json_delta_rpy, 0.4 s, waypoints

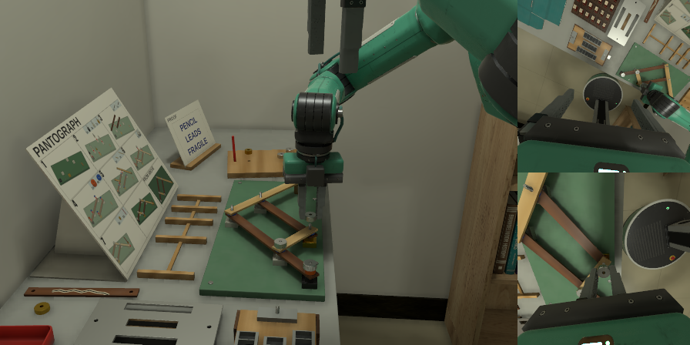R 425 -184 871, 0 -1 -100, -98 17 0, 22. L 493 74 1237, 0 0 -100, 0 -100 0, 110. Base. Camera 723 698 1361, -20 -90 -40, -98 21 0

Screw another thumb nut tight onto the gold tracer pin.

{"right": {"position": {"x": -0.4, "y": -0.6, "z": -7.9}, "rotation": {"roll": 0.0, "pitch": 0.1, "yaw": -0.5}, "grip": 0.00}, "left": {"position": {"x": -0.1, "y": 0.0, "z": 0.0}}, "base": {"forward": 0.1, "left": 0.0, "turn_left": 0.0}}
